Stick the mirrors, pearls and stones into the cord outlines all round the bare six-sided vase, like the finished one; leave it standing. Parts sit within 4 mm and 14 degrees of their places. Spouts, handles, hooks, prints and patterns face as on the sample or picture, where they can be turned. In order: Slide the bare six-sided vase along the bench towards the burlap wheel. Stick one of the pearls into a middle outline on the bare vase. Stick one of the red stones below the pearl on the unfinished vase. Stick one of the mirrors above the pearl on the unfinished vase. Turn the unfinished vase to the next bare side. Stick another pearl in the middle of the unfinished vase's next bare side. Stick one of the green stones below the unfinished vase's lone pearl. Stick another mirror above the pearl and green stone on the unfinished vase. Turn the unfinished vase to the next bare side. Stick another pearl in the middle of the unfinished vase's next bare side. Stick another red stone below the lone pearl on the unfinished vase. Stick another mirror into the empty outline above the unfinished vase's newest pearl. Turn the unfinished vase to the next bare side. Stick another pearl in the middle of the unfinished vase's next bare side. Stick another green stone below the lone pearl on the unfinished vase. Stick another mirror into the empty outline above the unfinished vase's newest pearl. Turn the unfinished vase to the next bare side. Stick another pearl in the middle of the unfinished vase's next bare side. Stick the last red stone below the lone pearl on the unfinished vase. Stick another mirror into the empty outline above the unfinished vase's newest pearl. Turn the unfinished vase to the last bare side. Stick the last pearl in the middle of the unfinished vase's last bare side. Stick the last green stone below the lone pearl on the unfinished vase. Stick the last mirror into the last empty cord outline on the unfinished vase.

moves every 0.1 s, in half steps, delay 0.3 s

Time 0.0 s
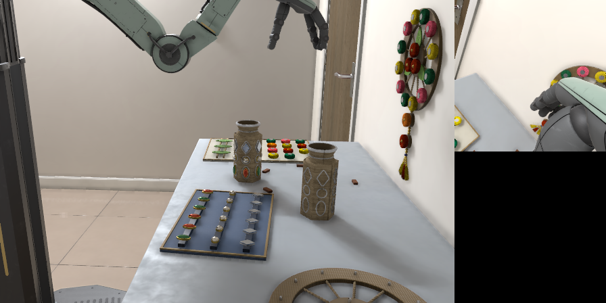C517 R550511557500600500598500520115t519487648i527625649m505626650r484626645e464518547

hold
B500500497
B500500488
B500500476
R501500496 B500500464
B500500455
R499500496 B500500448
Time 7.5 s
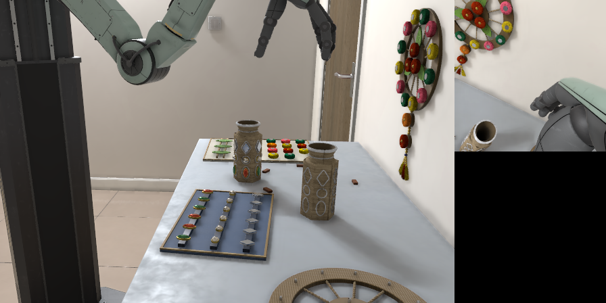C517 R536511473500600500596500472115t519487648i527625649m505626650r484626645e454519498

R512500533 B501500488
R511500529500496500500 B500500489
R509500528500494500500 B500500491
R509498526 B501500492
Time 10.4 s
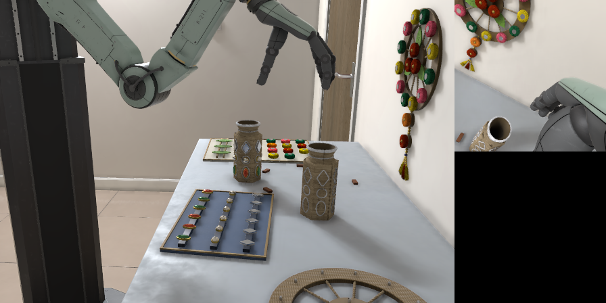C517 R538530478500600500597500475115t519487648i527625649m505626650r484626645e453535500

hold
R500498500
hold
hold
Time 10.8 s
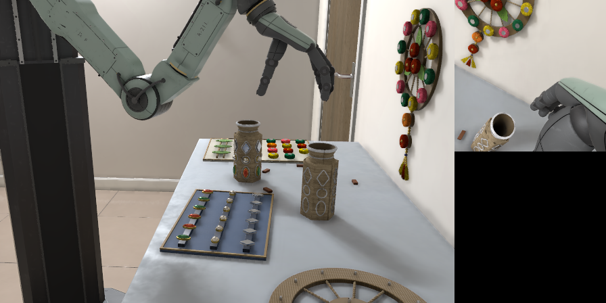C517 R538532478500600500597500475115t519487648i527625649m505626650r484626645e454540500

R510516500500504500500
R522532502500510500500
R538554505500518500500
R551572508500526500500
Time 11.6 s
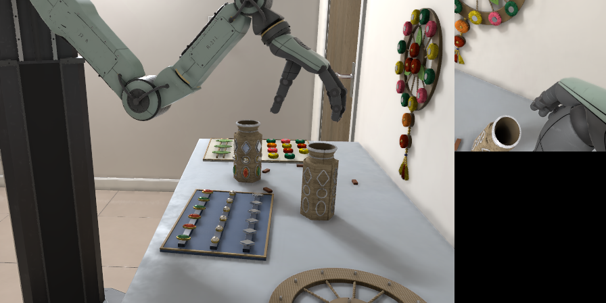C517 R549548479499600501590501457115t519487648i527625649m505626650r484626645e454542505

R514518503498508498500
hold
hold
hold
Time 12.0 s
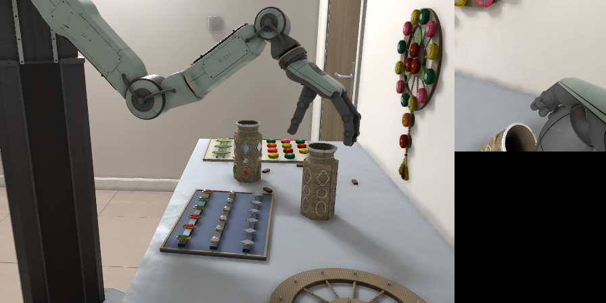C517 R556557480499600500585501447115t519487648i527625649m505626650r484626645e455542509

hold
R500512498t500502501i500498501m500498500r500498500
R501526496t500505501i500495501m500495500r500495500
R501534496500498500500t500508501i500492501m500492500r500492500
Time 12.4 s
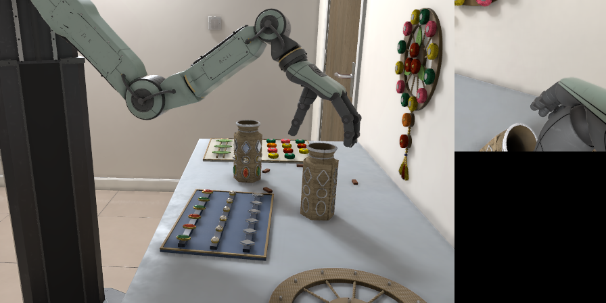C517 R556557480500600500585500447115t519487648i527625649m505626650r484626645e454542509

R500538498t500508500i500491500m500490500r500490500
R500542498t500509500i500491500m500489500r500490500
R500540498t500505500i500497500m500495500r500495500
R500534498t500505500i500496500m500495500r500496500
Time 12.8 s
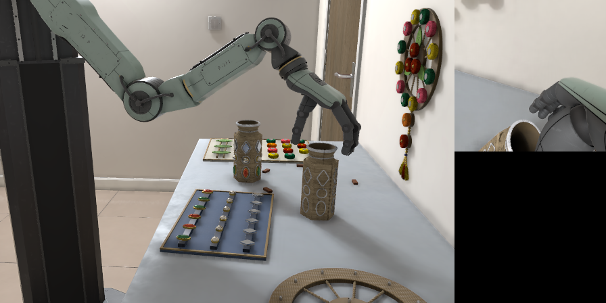C517 R556564480500600500585500448102t520496649i527616650m505617650r484617645e452544509

R500530500t500504500i500499500m500499500r500497500
R500518500t500508501i500496500m500498500
Rt500501500i500499500
hold
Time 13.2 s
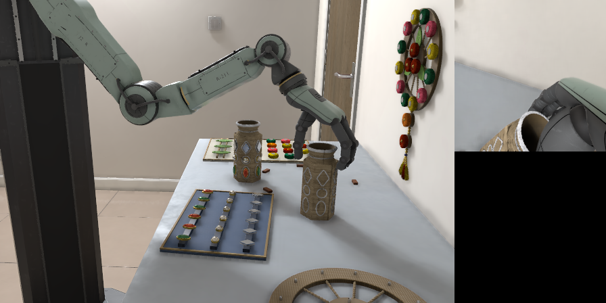C517 R556572479500600500585500448088t520503649i527610650m505610650r484610645e450546509

Rt500499500m500498500r500498500
Rt500504500i500496500m500495500r500495500
Rt500508500i500493500m500492500r500492500
Rt500510500i500490500m500490500r500490500
Rt500503500i500491500m500495500r500495500
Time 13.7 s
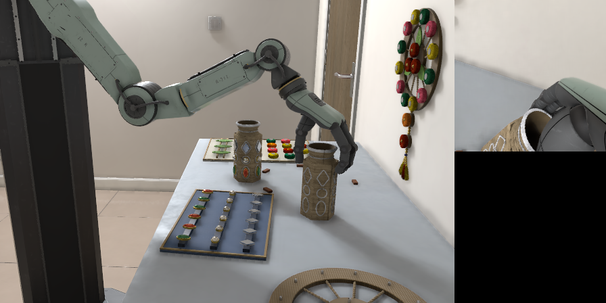C517 R556573480500600500585500448083t520506649i527608650m505607650r484607645e450546509

Rt500498500i500496500m500499500r500495500
Rt500502500i500501500m500499500
Rt500509500i500499500m500498500
Rt500513499i500494499m500496499
hold
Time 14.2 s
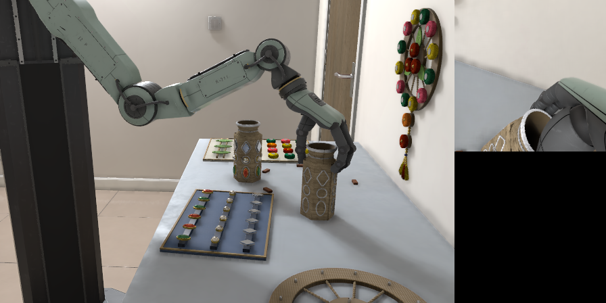C517 R556573479500600500585500448071t520510649i527600650m505600650r484597645e450546509

R500498500t500512499i500491499m500493499r500498500
R499490496500508500500
R500484488500518498500r500498500
R504484472500528498500
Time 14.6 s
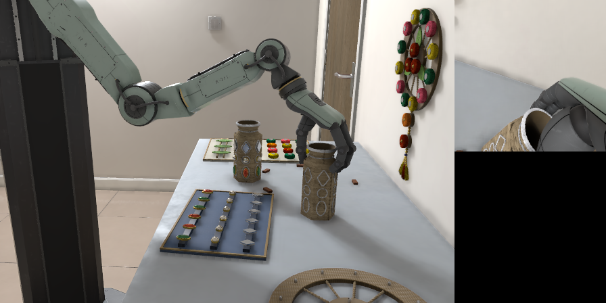C517 R556573480500600500585500448067t520514649i527600650m505600650r484596645e450546509

R505490456500532500500
R506490448500534500500
R507492446500536500500
R506494448498536500500
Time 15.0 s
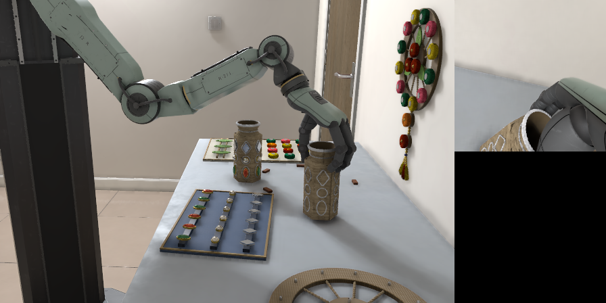C517 R557571472500600500572500430067t520513649i527599650m505599650r484594645e453543508

R504494448498534500500
R504494448498534500500
R506496448498536500500
R506496448500536500500
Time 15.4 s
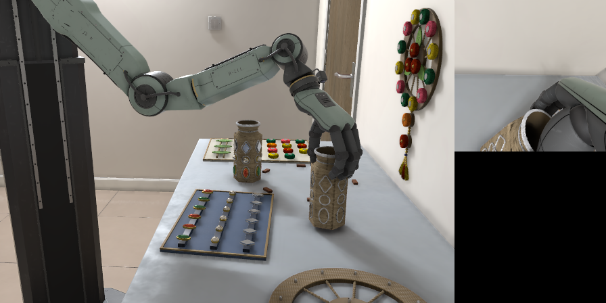C517 R558571462500600500553500415067t520513649i527599650m505599650r484594645e458537505

R506496448500534500500
R506496448498534500500
R504494450498534500500
R503494454500532500500
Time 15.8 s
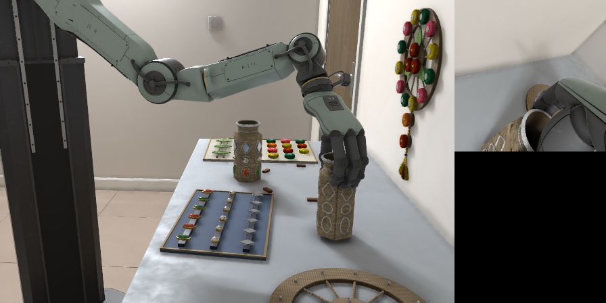C517 R560571450500600501528501404067t520513649i527599650m505599650r484594645e466528501

R504494458500528500500
R505498466498522500500
R503504476498516500500
R501508486498510500500
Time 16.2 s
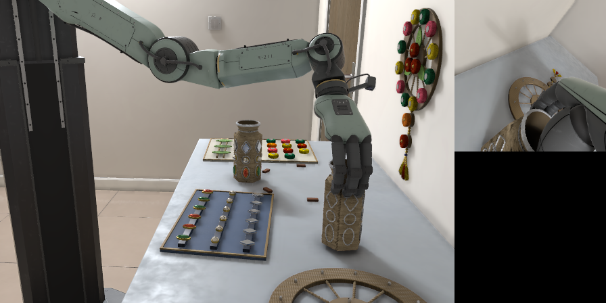C517 R561571440500600501504501400067t520513649i527599650m505599650r484594645e473514496

hold
R500502500t500507500i500496500m500497500
Rt500501500i500499500m500499500
R498500502t500499500i500501500m500501500r500501500
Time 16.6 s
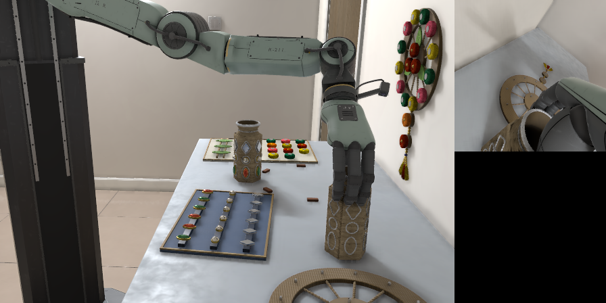C517 R561573436500600500496500400067t520513649i527599650m505599650r484594645e477504494

hold
Rt500499500i500501500m500501500r500502500
Ri500501500m500501500r500502500
Rt500495500i500504500m500504500r500505500
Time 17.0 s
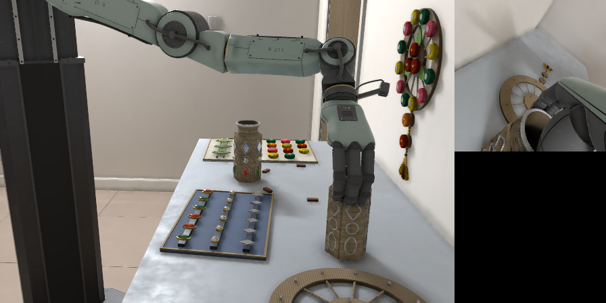C517 R561573436500600500496500400071t520511649i527601650m505601650r484594645e477504494

Rt500492500i500508500m500508500r500511500
Rr500512500
Ri500503500m500503500
Rr500504500
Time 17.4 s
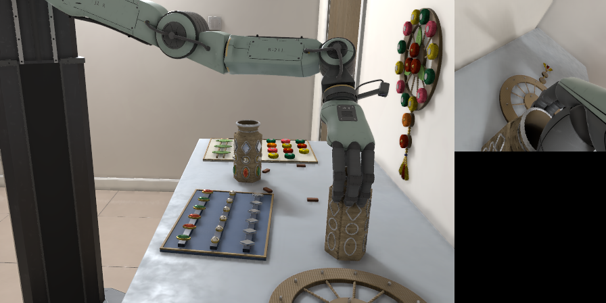C517 R561573436500600500496500400080t520507649i527606650m505606650r484601646e477504494

hold
R500494500t500497500i500503500m500503500r500504500
R500478500t500493500i500506500m500507500r500507500
R500460500
R500440500i500503500
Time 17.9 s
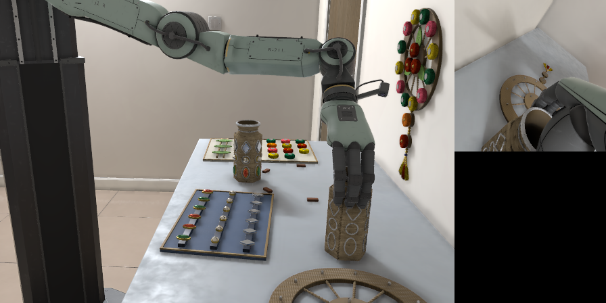C517 R561573436500600500496500400087t520503649i527609650m505609650r484609646e477504494

R500434500
R498448500
R498468500
R500486500
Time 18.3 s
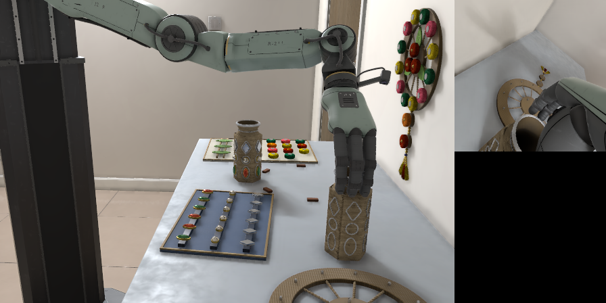C517 R562562436500600500496500400100t520496649i527615650m505616650r484616646e477506494

hold
hold
Rm500499500
Rt500499500i498503500m500487499r500493500
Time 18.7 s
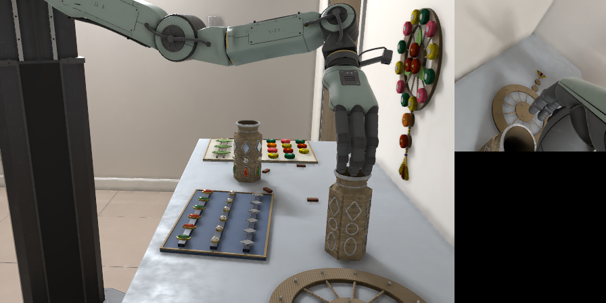C517 R561557436500600500496500400101t520496649i527616650m505616650r484616646e477506494

Rt500495500i495506500m501457483r500465493
Rt500492499i494508499m502442455r501440467
Rt500493499i495505499m502458447r502447445
Rm502483465r501472451
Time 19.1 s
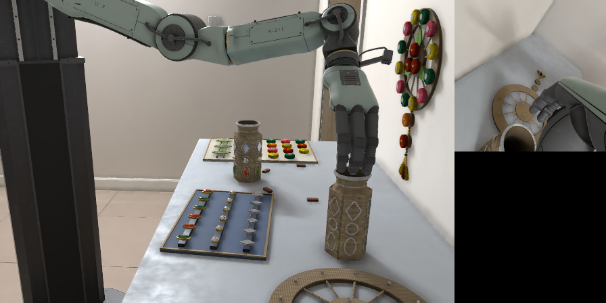C517 R561557436500600500496500400095t520494649i525620650m505595646r484602645e477506494

Rm501496487r501493474
Rm500499493r501498492
Rr501500493
Rm500500497
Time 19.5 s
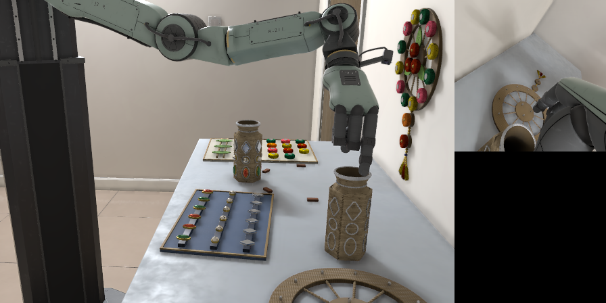C517 R561557436500600500496500400082t520487648i520624649m508553595r486548587e477506494

Rt500504501i499497501
R495500505500496500500t500508501i499491501
R485498515500488498500t500510501i500488501
R477498524502484498500t500510500i500489500
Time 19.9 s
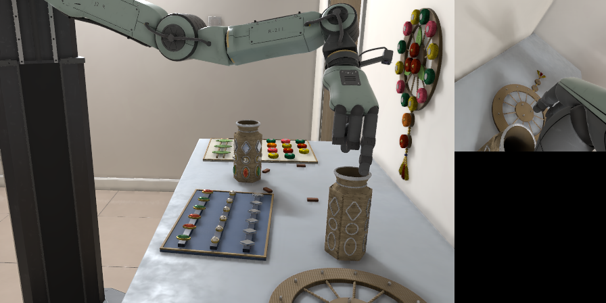C517 R561556436500600500496500400079t520490648i520623649m508553590r487548580e477506494

R470498529502480500500t500510500i500491500
R467496532500476500500t500511500i500490500
R464498536500476500500t500510499i500490495
R461498541502472500500t500510493i501490489
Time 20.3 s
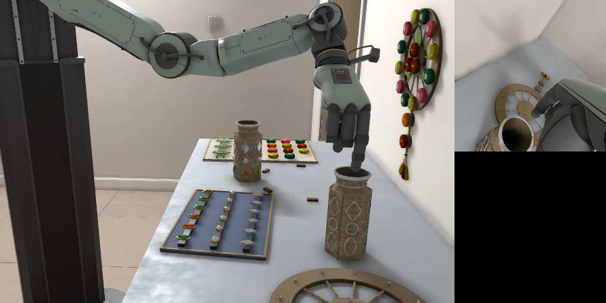C517 R557556441501600501507500400060t520502649i520609650m508553590r487548580e470519496

R456500546502468498500t501511486i502491485
R454504548502466498500t501509484i502491486
R454510548502464500500t501506488i501491492
R456518546502462500500t501506493i501491497
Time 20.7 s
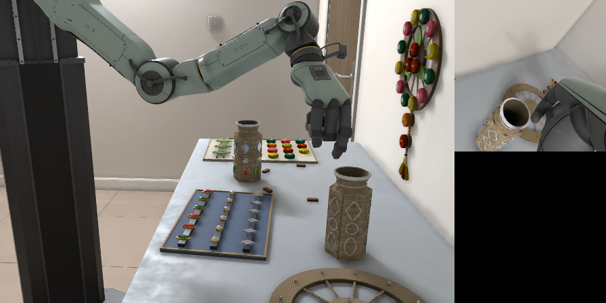C517 R548555450502600501529500404038t520516642i521594639m508552590r487548580e460534501

R457526544502462500500t501508497i501490500
R459534543502464498500t500510499i501490500
R461540543502464498500i501495500
R459544541502464500500t500506500i500496500
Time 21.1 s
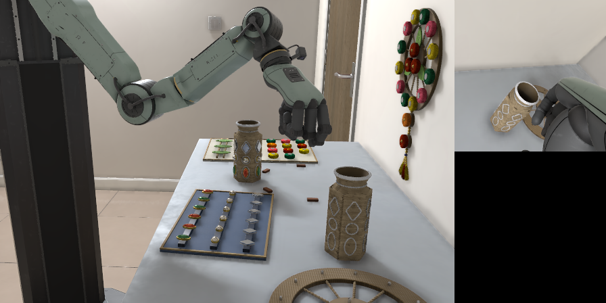C517 R538559460502600502554500416022t522526629i523582631m508552590r487548580e447547504

R460546539502464500500t500506500i500498500
R462546539502464498500t501497499i501496499m500500499r500500499
R461546541502464498500t500497499i500499499m500501500
R461546541502464498500t500501500m500500501
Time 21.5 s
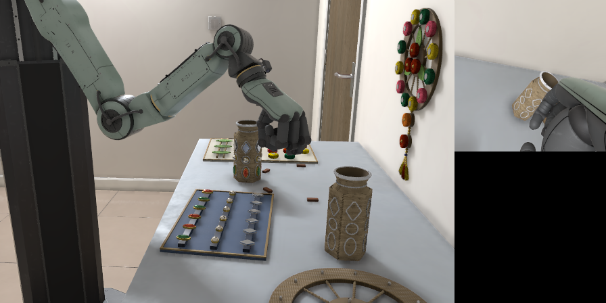C517 R530568469502600503575500434010t522535629i523575631m508552590r487548580e433556508

R462544539502464498500m500500501
R462544539502464498500t500504500r500500501
R462546539502464498500t500501499i500498499m500500499r500501500
R461546541502464500500t501504498i501495498m500500496r500501497
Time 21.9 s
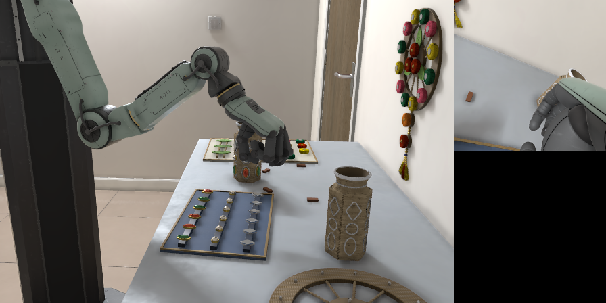C517 R521578479502600504591500458009t522535629i524574630m508552590r487548579e420563511

R461544541502464500500t500501500i500501500m500500499r499500500
R462544539502464498500t500502500i500499500r500499500
R462544537502464498500t499500501i499503501m500500502r500499502
R469536533502472498500t500500501
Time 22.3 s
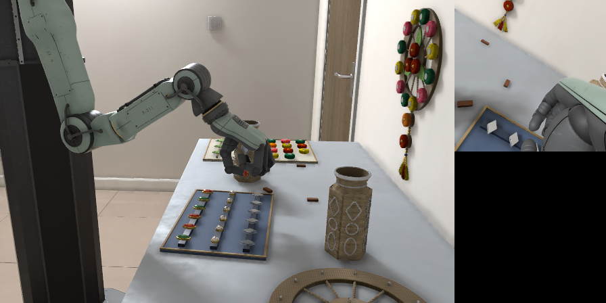C517 R512588488501600505599499485005t523538628i524572629m508552587r487549578e408566515

R477526522502480500500m500500501r500500501
R487514512502488500500
hold
hold
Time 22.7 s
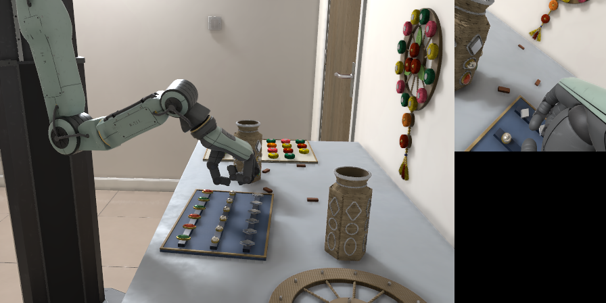C517 R505596495501600507600499508006t522538629i524575630m508552589r487548580e401567517

hold
R504506511
R506512524
R505520525
R504524519
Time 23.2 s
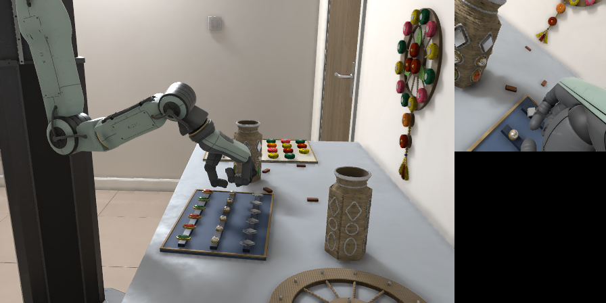C517 R505597495501600507600498508006t522538629i524575630m508552590r487548580e400568518

R502522509500498500500
R500516502
R498508500
hold
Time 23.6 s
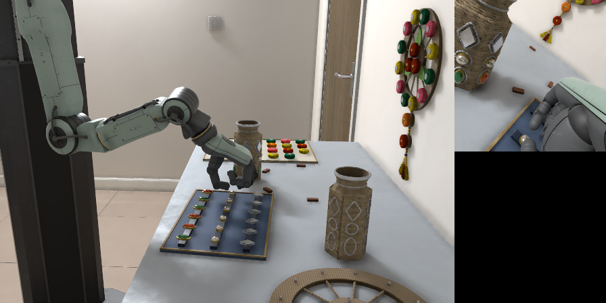C517 R506601500501600507600499509006t522538629i524575630m508552590r487548580e399568519

R500500500
Rt500502500i500499501
Rt500505500i501496501
Ri501495500
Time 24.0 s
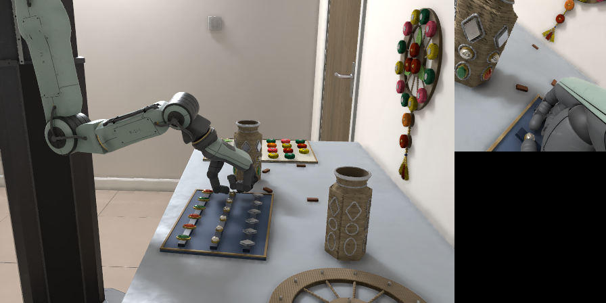C517 R506603500501600507600499509006t522538629i524575630m508552590r487548580e399568519

Rt500499500i501495500
Ri500495500
Rt500500499i500499499
Rt500504498i500498498m500500498r500500498
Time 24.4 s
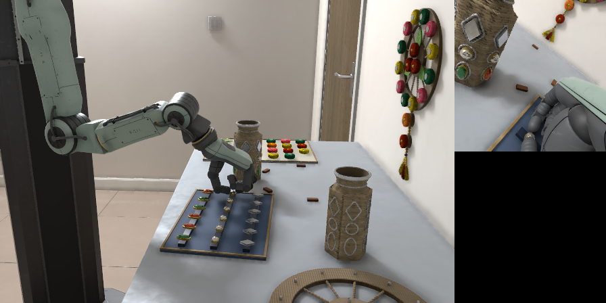C517 R506603500501600507600498509001t522541630i525570631m508552590r487548580e399568519

Rt501506497i501496497m500500496r500500496
Ri501495497
Rt501506497i501494497m500500496r500500496
Rm500500496r500500497
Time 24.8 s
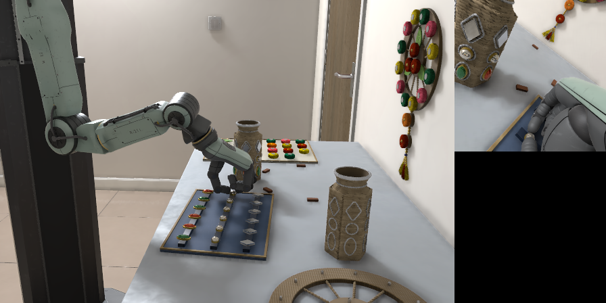C517 R506603500501600507600499509002t522540629i524570631m508552587r487548578e399568519

Rm500500496r500500497
Rm500500496r500501497
R500500500500500502500
R502498500500500512500m500500496r500501497
